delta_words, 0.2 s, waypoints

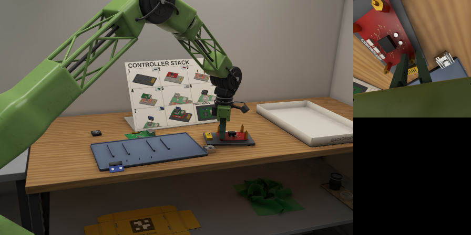R 186 556 1349, 0 100 0, -12 -1 -99, 21. Base. Camera 1402, 1 33 94, 100 -2 0

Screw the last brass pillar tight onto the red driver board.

R right 0 cw 3 close 14
